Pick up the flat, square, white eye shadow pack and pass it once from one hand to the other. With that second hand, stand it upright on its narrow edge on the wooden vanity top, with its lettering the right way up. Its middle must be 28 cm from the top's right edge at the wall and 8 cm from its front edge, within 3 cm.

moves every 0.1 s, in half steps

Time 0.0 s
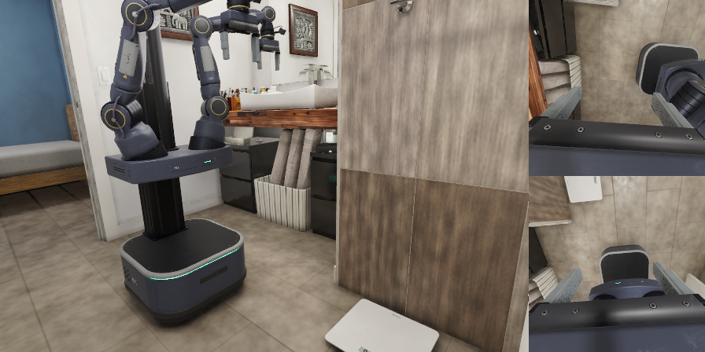C514 R483467497500600500430500429110e408429501 L506461625500600500430500429110e434419600

R498498500 L498498500500500500494
L513504507503502497500
L535512518504504493483
L561520528506506489500
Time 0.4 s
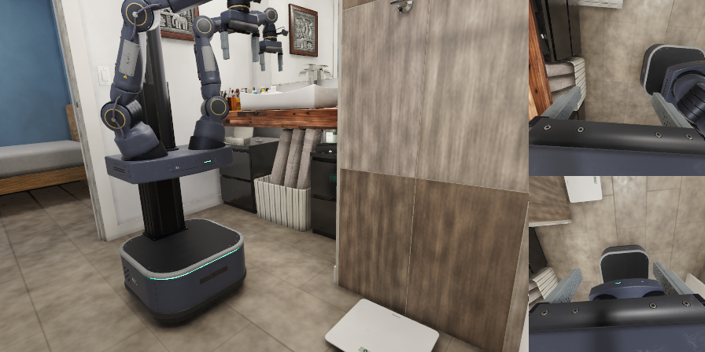C514 R483467497500600500430500429110e408429501 L512463627503600502428504430102e436419601

L580526536509506486473
L589530542512506484500
L591530543512508484490
L593530543512508484500
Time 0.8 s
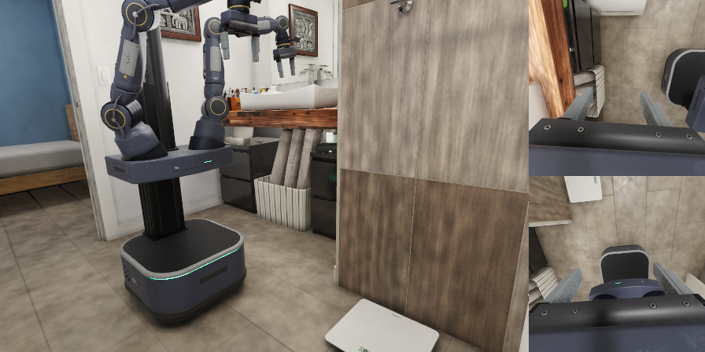C514 R483467497500600500430500429110e408429501 L529469635513599509426515435072e447420607

L593528541512508482489
L593528543512508482500
L593528543512508482489
L595530543512508482500
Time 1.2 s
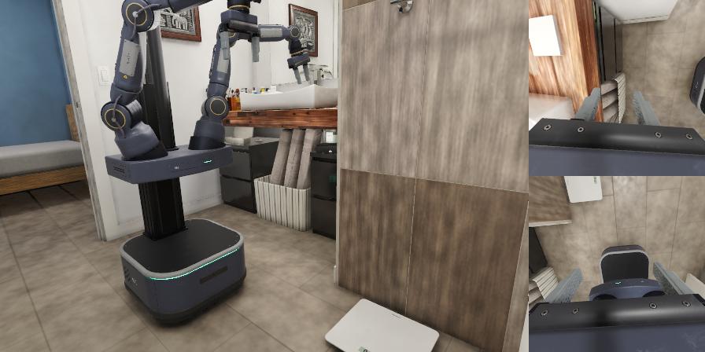C514 R483467497500600500430500429110e408429501 L553477645527595516425531442050e460423613

L591528541512508482490
L593526543512508482500
L595526543512508482489
L593528543512508482500
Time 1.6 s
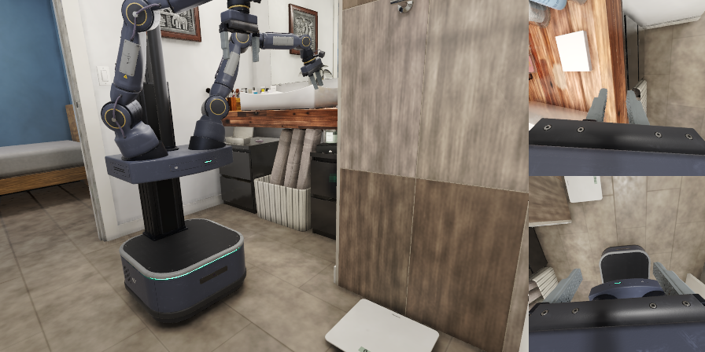C514 R483467497500600500430500429110e408429501 L574484654539590522426544450029e474428617

L593528541512508482490e561540530
L595526543512508482500e563546530
L595528543510508482491
L593530541512510482500
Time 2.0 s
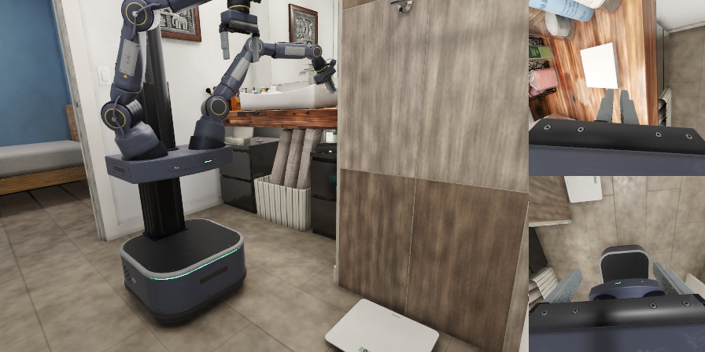C514 R483467497500600500430500429110e408429501 L595491663551582526429557458010e488438623

L591532543512508482496
L587536542512508482500
L586542539512508482495
L576540535509506486500
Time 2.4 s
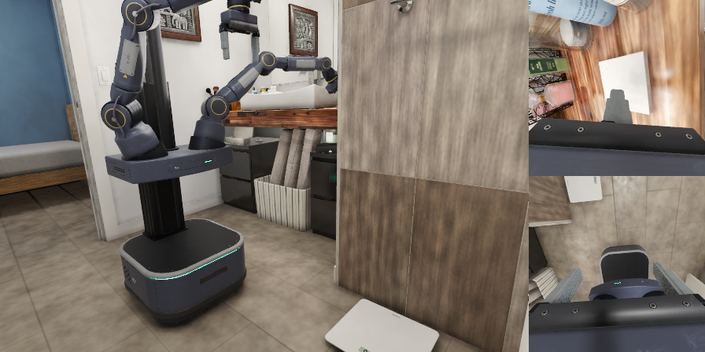C514 R483467497500600500430500429110e408429501 L612498670560574529433567467000e502453628

L561534530507506487500
L537520518506504491500
L512506509
L502496500
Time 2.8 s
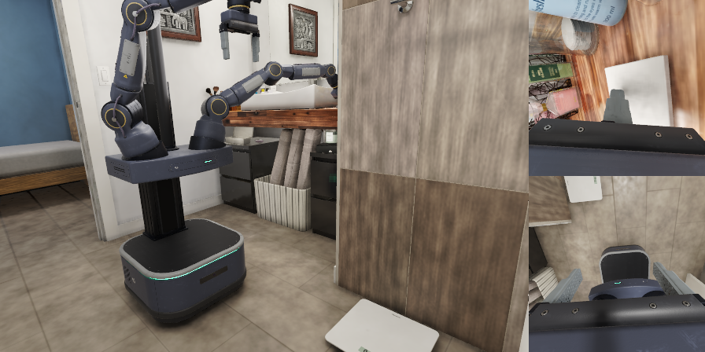C514 R483467497500600500430500429110e407429501 L621504675565570530436572471000e509465629

hold
hold
L494500499
L492504498
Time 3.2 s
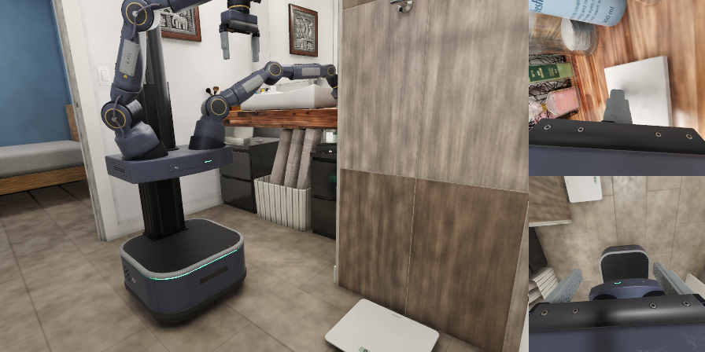C514 R483467497500600500430500429110e408429501 L621504674565570530437572471000e509464629

L490504498
L491504496
L492504498
L496508499
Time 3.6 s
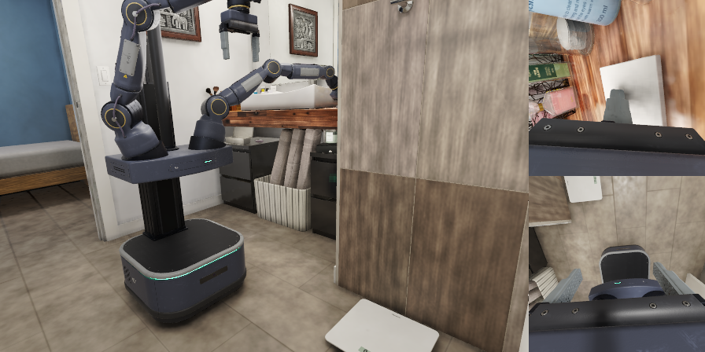C514 R483467497500600500430500429110e408429501 L619506674565570530437572471000e507462629

L498510500
L498498500
hold
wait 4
L498502500
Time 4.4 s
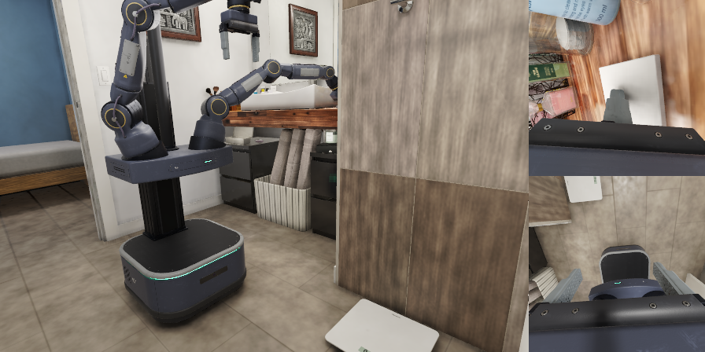C514 R483467497500600500430500429110e408429501 L619506674565570530437572471000e507462629

L497504497
L486504491
L474506480
L461506471
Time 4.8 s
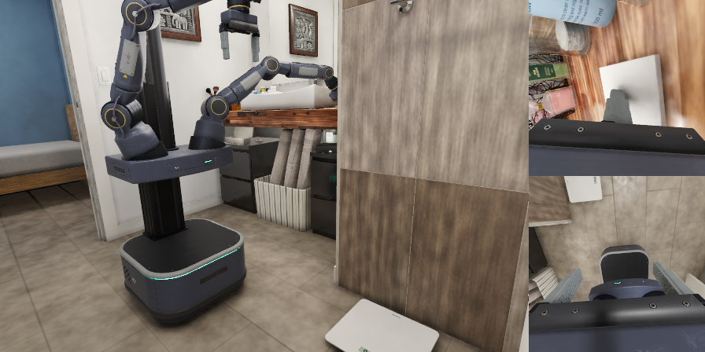C514 R483467497500600500430500429110e408429501 L617506672566569530437572471000e505457629

L454506465
L451506463
L451506463
L451506463
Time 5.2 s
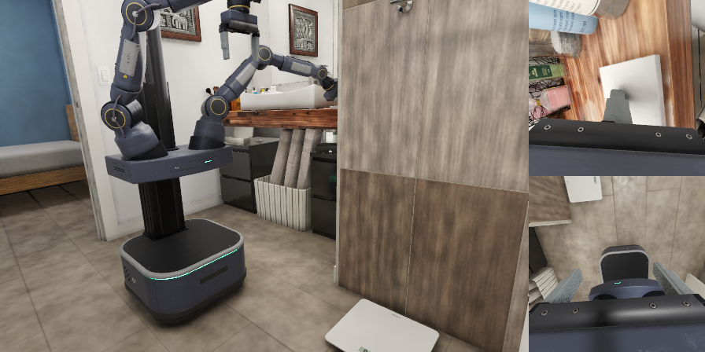C514 R483467497500600500430500429110e408429501 L609506665566569530437573471000e496445625

L453506463
L458506468
L467506474
L480506487
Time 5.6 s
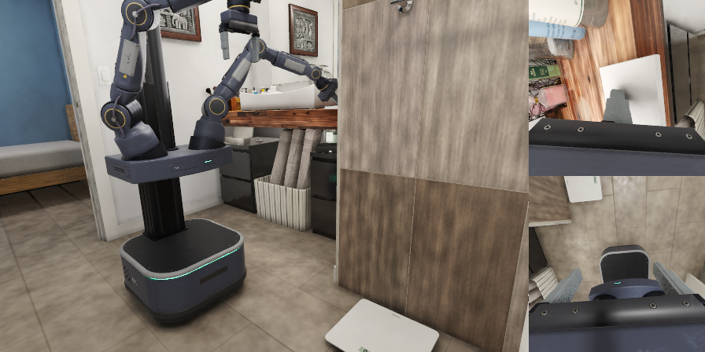C514 R483467497500600500430500429110e408429501 L600506657566569530437573471000e490438621

hold
hold
L492482498503496495510
L489464494508492490512
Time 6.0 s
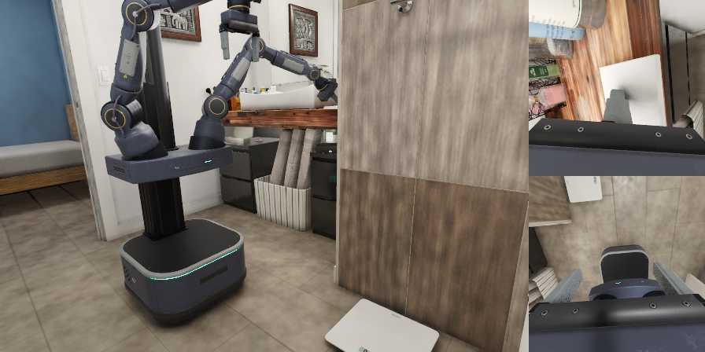C514 R483467497500600500430500429110e408429501 L599506657566569530438573471000e489437619

L483462484512492484500
L476482478512492484500
L473490476512490484521
L475494474509490486500
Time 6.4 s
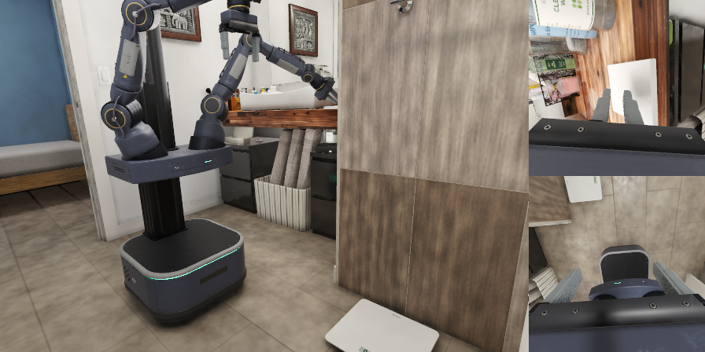C514 R483467497500600500430500429110e408429501 L595501652571557541449582475021e485432609

L476494478507492487500e498488444
L478494481509494488500e495492456
L476494480509494488509e491492477
L473496476512490484500
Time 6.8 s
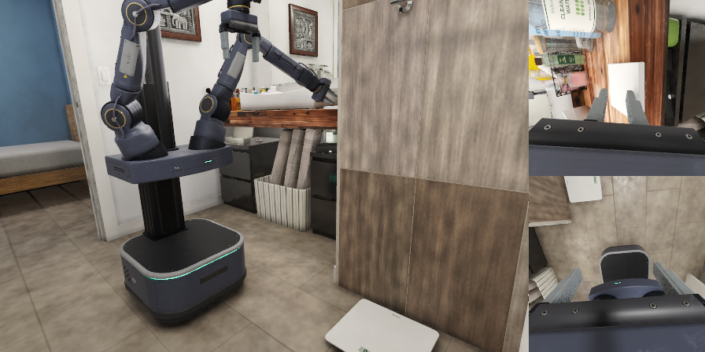C514 R483467497500600500430500429110e408429501 L590500648574548547457587478028e484429600

L468494470515486479506
L470500469516486475500
L477510476518486473505
L486522489518486473500
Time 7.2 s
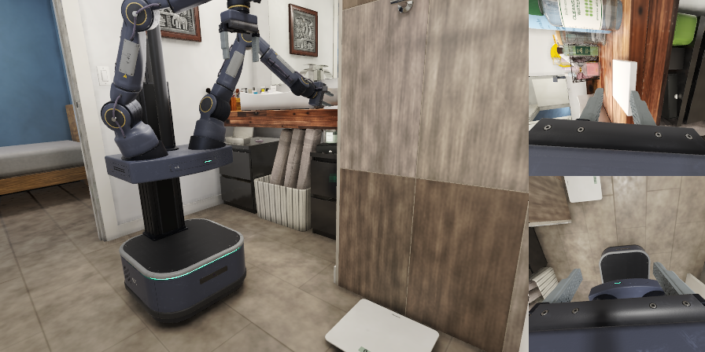C514 R483467497500600500430500429110e408429501 L584500642575531559474595484041e485429598

L496532501518486473503
L501534506515488477500
L501530506513490480500
L499518506509494488500
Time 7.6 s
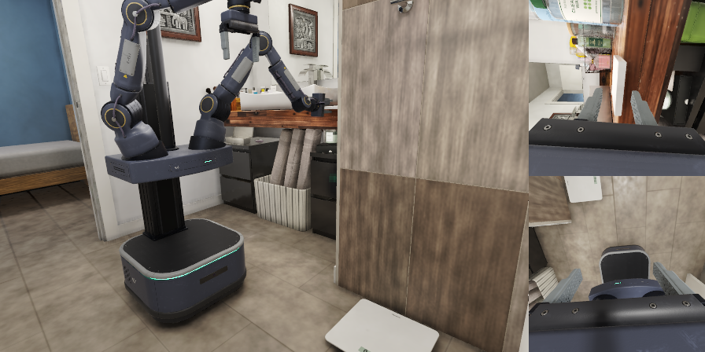C514 R483467497500600500430500429110e408429501 L584507642573509568492600495044e498439590

hold
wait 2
L498498502
hold
hold
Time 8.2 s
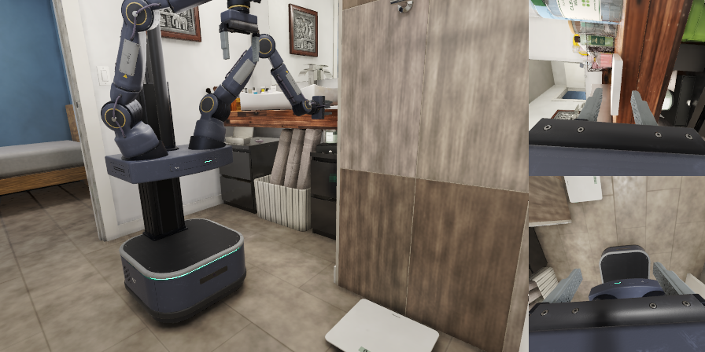C514 R483467497500600500430500429110e408429501 L584509642572505569496600497044e500441589

L496494501
hold
L498496502
hold
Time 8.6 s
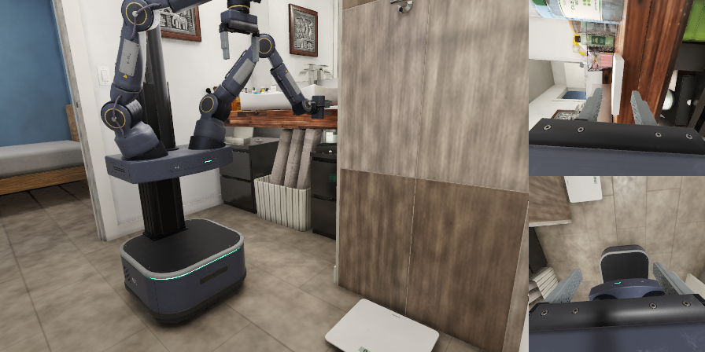C514 R483467497500600500430500429110e408429501 L584509643572505569496600497044e500441589

hold
L503498507500498498497
L512498513501498496493
L518500518503498497500
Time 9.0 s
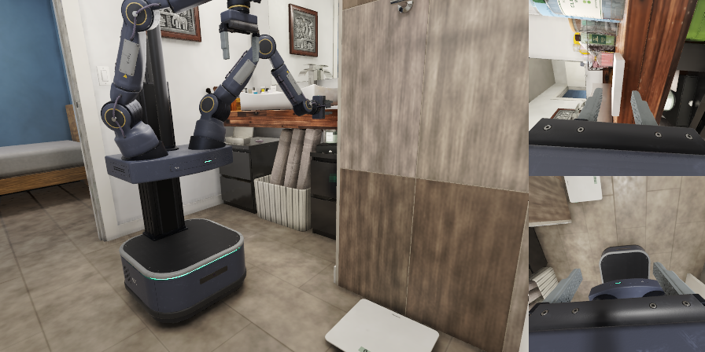C514 R483467497500600500430500429110e408429501 L585509644571504570497600498044e501442589

L522500523503500497489
L523498526501500496500
L523498526501498496497
L518498520503498497500
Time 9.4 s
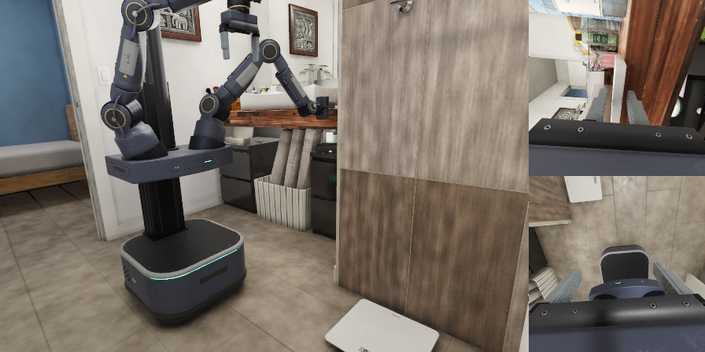C514 R483467497500600500430500429110e408429501 L591509650570501571500600499030e505446590

L513500515
hold
hold
L498496500
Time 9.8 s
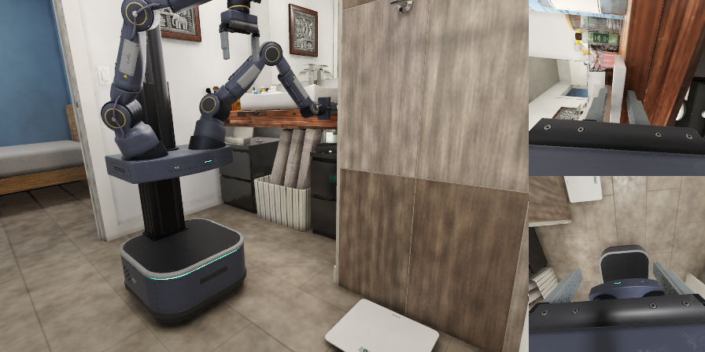C514 R483467497500600500430500429110e408429501 L593509652570500571500600500030e507448590

L498496500500500498482
hold
L498498500500500500500
hold
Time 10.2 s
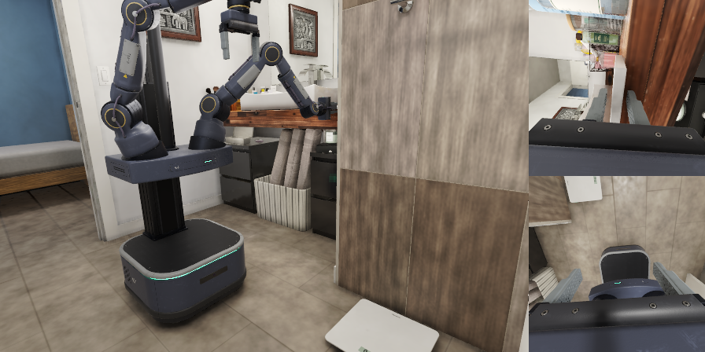C514 R483467497500600500430500429110e408429501 L593509652570500571501600500024e507448590

hold
hold
L498498500500500500497
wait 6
L498498498
hold
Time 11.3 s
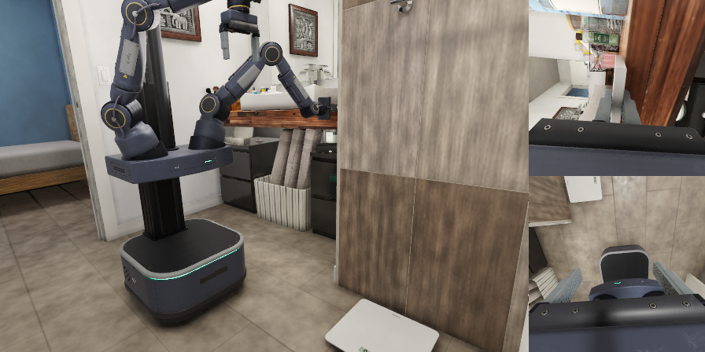C514 R483467497500600500430500429110e408429501 L593509651570500571500600500014e507448590

hold
hold
R492516490500496498497 L489484494498500500500
R484534478499492496493 L479472483496498501500
R479546467497490493500 L461466463491496504500
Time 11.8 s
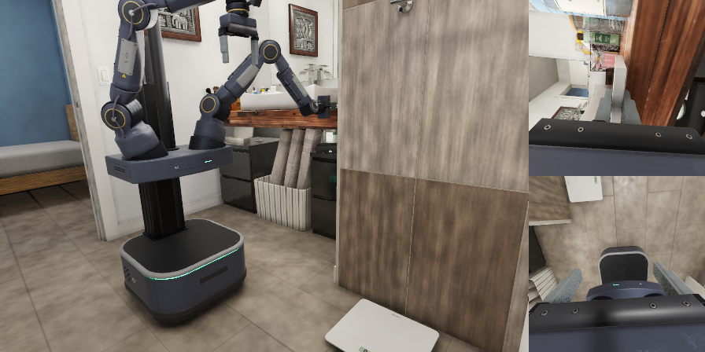C514 R482471495501600500432501427106e404428500 L591507650570501572500600498014e504445590

R476556462498488491493 L443472442487494505500
R475562458498488491500 L430484429485492505500
R475564458497488493495 L425500422482492506500
R476564458497486493500 L426516418477492509500
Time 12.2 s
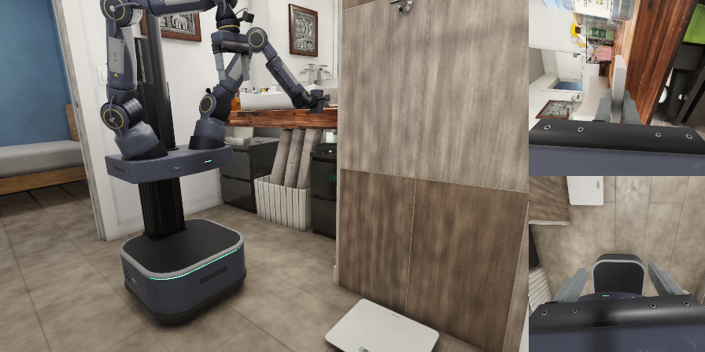C514 R478482488506600499438503422094e395426495 L579504637566511574496599489014e491434590

R476562460498486491496 L430528417475490511500
R476560460500488492500 L436542418473486510500
R475562458500488492496 L440554419469486512500
R476562460497486493500 L445562422466486513500
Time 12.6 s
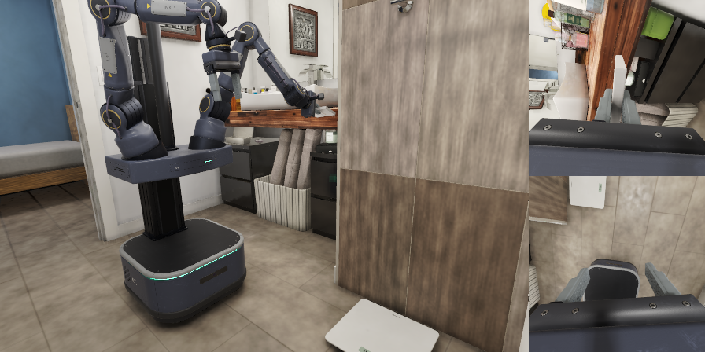C514 R472498477513599499447506415086e389426491 L564513617558534574489593466014e486430589

R478562462497486493496 L449566425466486513500
R479566465498486491500 L449570423466486513500
R481568465498486491496 L449568423466486513500
R485568468497486493500 L450568421468486514500
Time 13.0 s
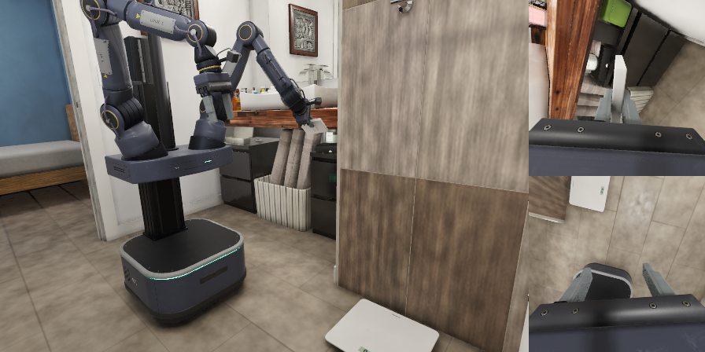C514 R468513469518598499457507410078e386427487 L553528601545557568485580442014e487431586

R486570470497488493496 L450570421468486514500
R487570475498488491500 L450570421468488514500
R489572477498486491497 L450570419469488512500
R493574478498486491500 L452570420471488512500
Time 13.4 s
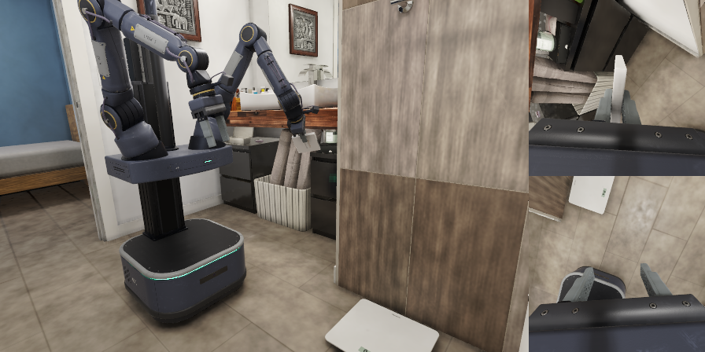C514 R466528463524597499467508406071e388430482 L542544583533576556485563424014e490434580

R495576478498486491496 L452572420473488510500
R496572483498486491500 L451570424476490509500
R495574485497486493497 L452570422477492509500
R497576485497488493500 L454570422477492509500
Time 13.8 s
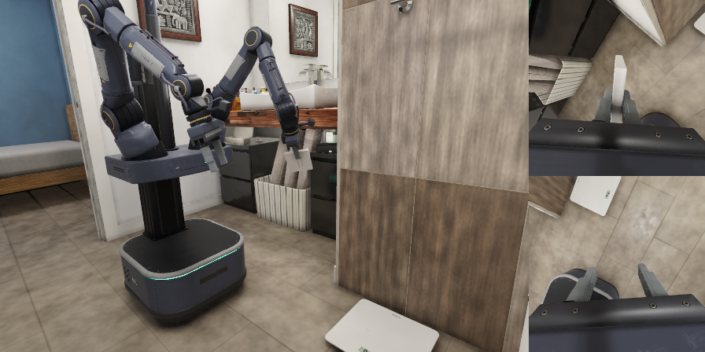C514 R465545459530596501478508403064e392436473 L531560566523587543487547413014e496440572

R501578486498488491500 L454570422480492508500
R502576490498488491500 L455570425482494506500
R504576493497486493495 L454570422484494507500
R506574493497486493500 L455568425484494507500
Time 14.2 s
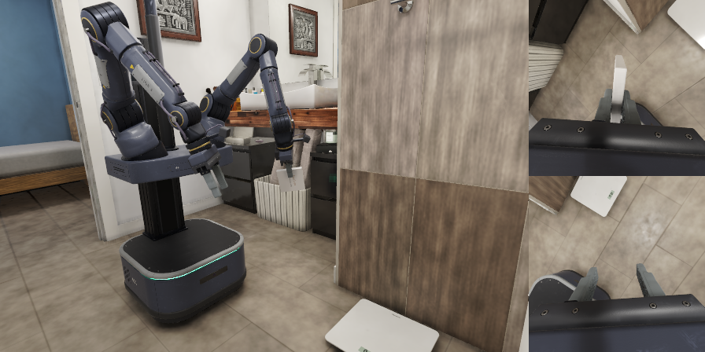C514 R466563457535594503488507401059e398446464 L522576548515594532490534406014e500449560

R506576493498488491500 L455570425485494505500
R507576497498488491500 L457570425487496505500
R509574498498488491496 L457570425487496505500
R509576498497488493500 L457570427485494505500e506564452
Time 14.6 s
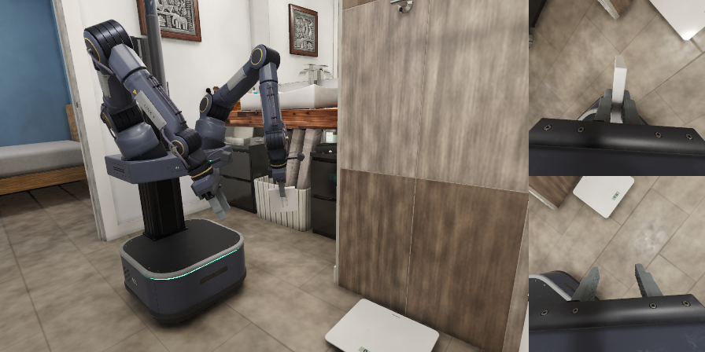C514 R468580455540592505498506400055e402460455 L512591532510597523492523403014e501462547

R508578500497486493497 L455570425485494505500
R510578500497486493500 L455572425486494507500
R511576498498488491500 L456570423486496507500
R510578500498488491500 L456572423485496505500
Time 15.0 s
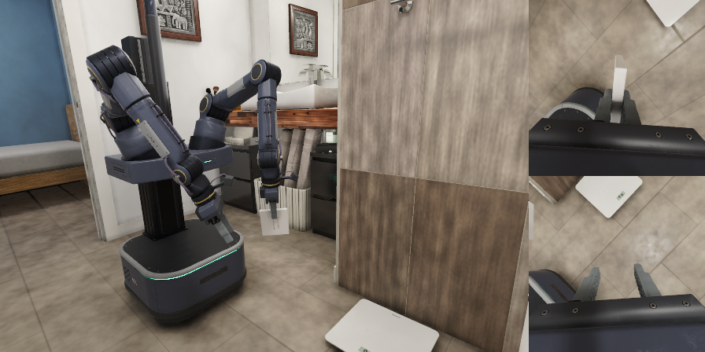C514 R470597455544589508508505400052e404477448 L502608515505599513496513401014e501477537

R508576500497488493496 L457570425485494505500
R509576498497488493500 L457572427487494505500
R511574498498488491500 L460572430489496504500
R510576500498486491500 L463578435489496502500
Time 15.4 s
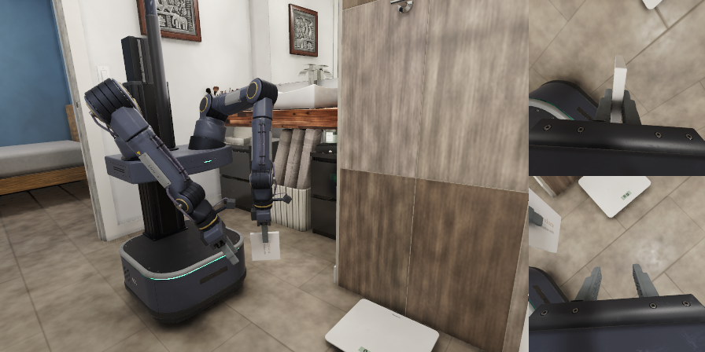C514 R472614455548587511518503402048e402497443 L493624499501600504499504400014e496494528

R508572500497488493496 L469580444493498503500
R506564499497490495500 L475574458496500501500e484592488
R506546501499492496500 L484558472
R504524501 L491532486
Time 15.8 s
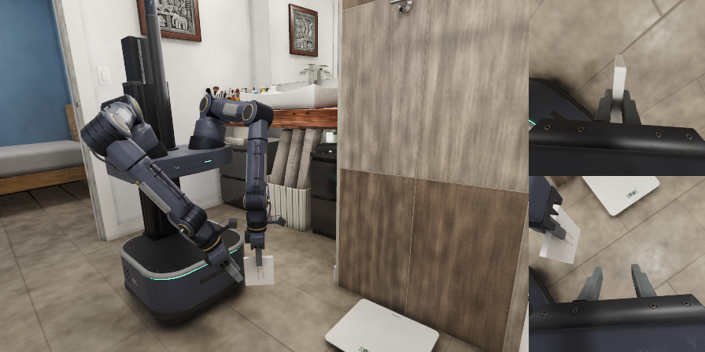C514 R474628455551585514526501403044e397516442 L487640489500600500501500400014e492512525

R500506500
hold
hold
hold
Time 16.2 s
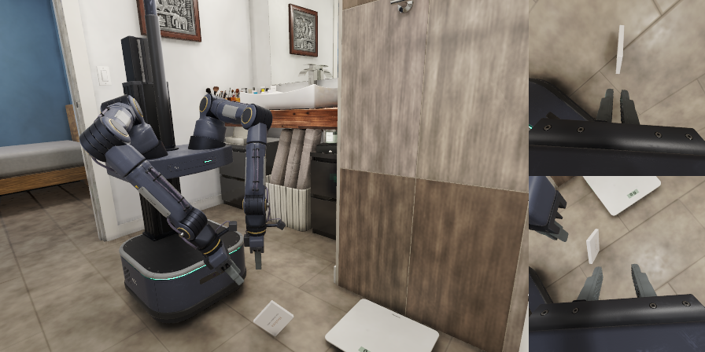C514 R474629454551585514526500404044e397517442 L487641488500600500500500400011e491513525

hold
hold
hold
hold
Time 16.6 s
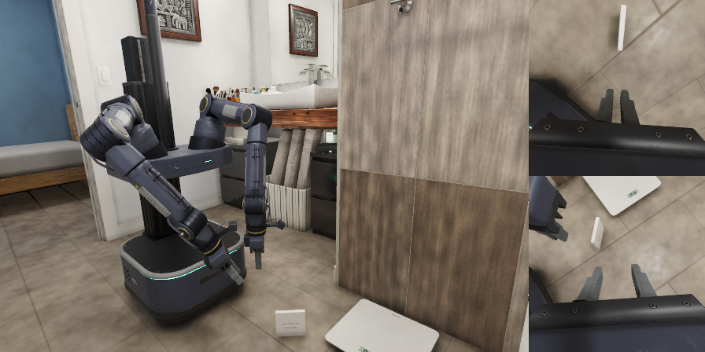C514 R474629454551585514526500403044e397517442 L487641488500600500500500400011e491513525

R501498504 L507472506498498508504
R505498507500502500500 L516444512497494516508
R508498510 L525418518493490521500
R508500512500502500500 L528404522492488525512
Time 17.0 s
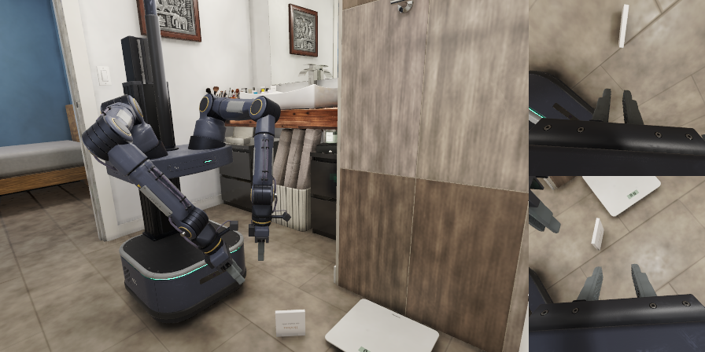C514 R475629456551585514525501403044e398517442 L490631491490600497505498400019e501505532

R508500512500504498500 L532396523494488529500
R509498514498504498500 L532396523493488533504e578464609
R514498521498506500500 L534398522492486535500e569478615
R520500529500508500500 L534402522492486535504
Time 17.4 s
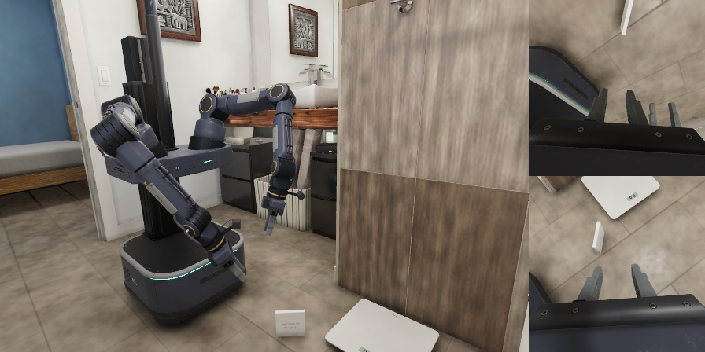C514 R477630459552584512522500402044e404515444 L497609495469594490515494401028e517495554

R528500539500508498500 L534404522492486535500
R534500549500508498500 L535410520492486537503
R536500551500510498500 L535414518490486537500
R537502553500512498500 L535414518490486537504
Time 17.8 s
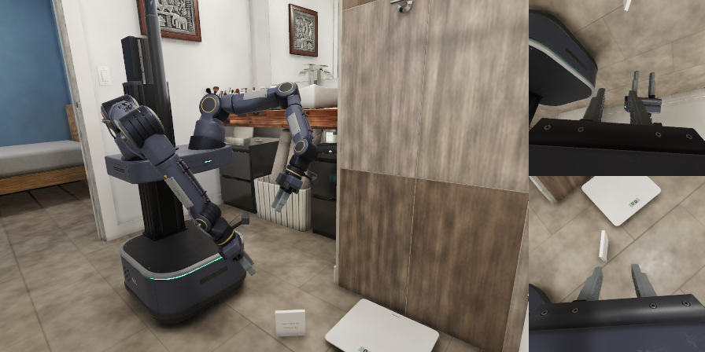C514 R484630467554584509517500401044e419511452 L504591499449584481526494404035e524493573

R535500553499510496500 L535414516492486535500e513514560
R537500553499510496500 L537414516492484537503e510516556
R536500551500510498500 L535414516492484537500
R536500549500510498500 L535416516492486535500
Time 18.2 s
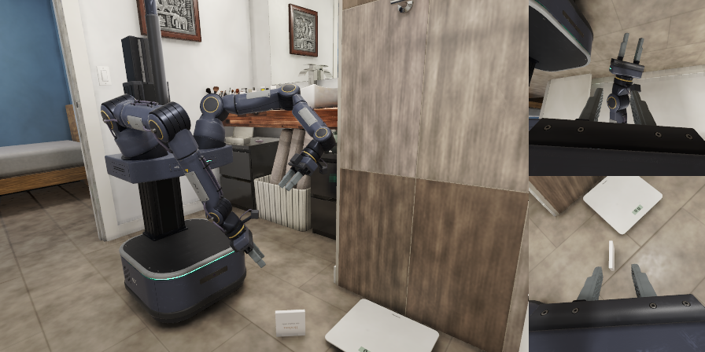C514 R493630480556582504508500400044e433509464 L513571503430564468539497408042e526494585

R529500543500508498500 L531426515492488529500
R523500534500506498500 L524444511493492523500
R511500517 L511468505497496514500
R503498505 L500490500501498506503
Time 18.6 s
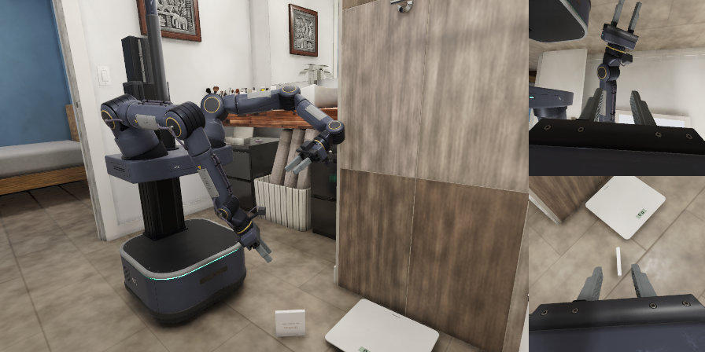C514 R498631487557582502503500400044e440509472 L519559506423550461545500411042e527495589

hold
hold
hold
hold
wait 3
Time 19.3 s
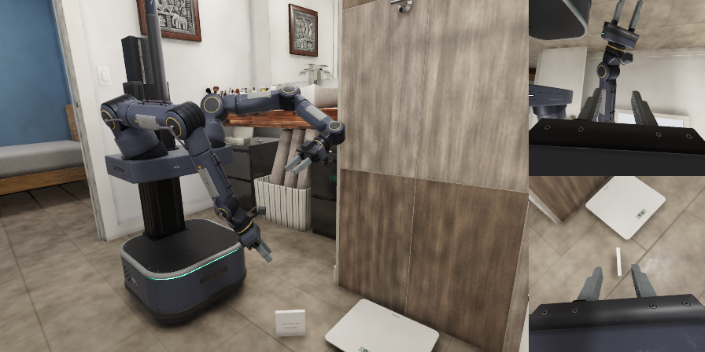C514 R498631487557582502503500400044e440509472 L518559505423550460546500411045e527495589

hold
R498496500
hold
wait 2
R500502500 L500500502
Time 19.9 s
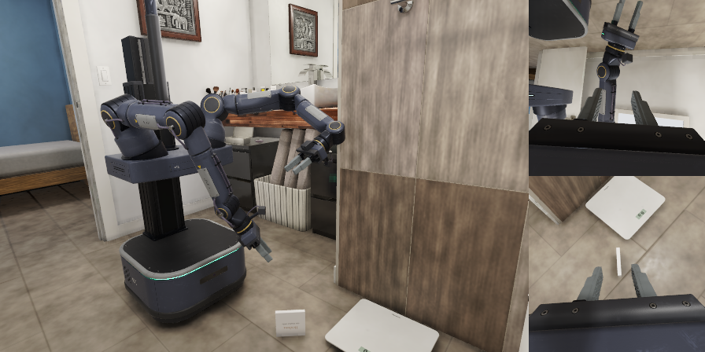C514 R498630487557582502503500400044e440509472 L518559505423550460546500411045e527495589

R500510500e502512502 L500508502e500514502
R498520502e502522502 L498520500e500526502
R498530502e500532500 L498530500e500534498
R500538500e500542500 L498536500e500538498
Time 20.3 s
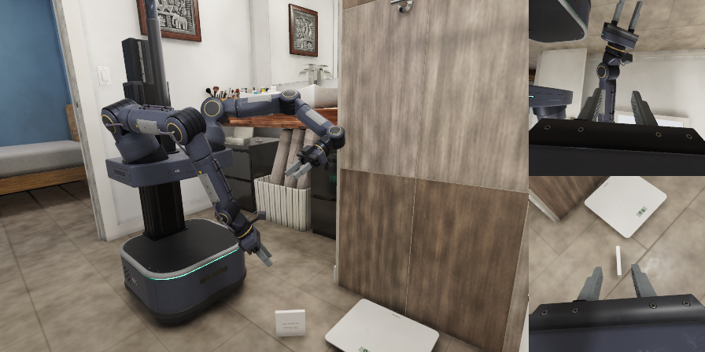C514 R498636487557582502503500400044e440513473 L519564506423550460546500411045e527500589

R500542500e500546500 L498542500e500544498
R498540500e498544500 L498542500e499544496
R498538500e498542500 L498538500e499540496
R500532500e500536500 L498530500e500534500
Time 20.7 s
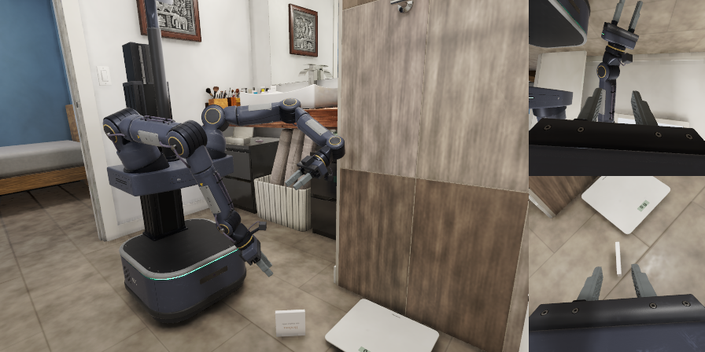C514 R498645487557582502503500400044e440523473 L519574505423550461546500411045e527509589

R500526500e500530500 L498526500e498530502
R500530500e500532500 L498530502e500534500
R498536502e500540500 L498536502e500538498
R498532500e500536500 L498532500e498534500
